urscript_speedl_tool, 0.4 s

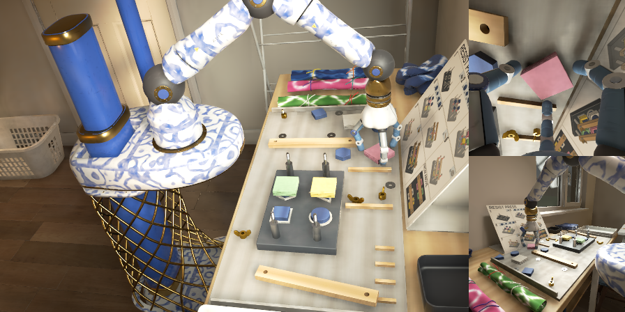R 252 800 1038, 0 100 -1, 85 -1 -53, 80, tips 0 -48 147, 42 24 147, -41 24 146. Base. Camera 830, -11 58 81, 98 18 0

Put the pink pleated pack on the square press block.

speedl(in_tool([-0.001, -0.001, 0.006, 0.00, 0.00, 0.00]), a=5)
rq_move(117)
set_thumb([0.000, 0.009, 0.000])
set_index([-0.007, -0.004, 0.000])
set_middle([0.006, -0.005, 0.002])
set_base([0.000, 0.000, 0.000])
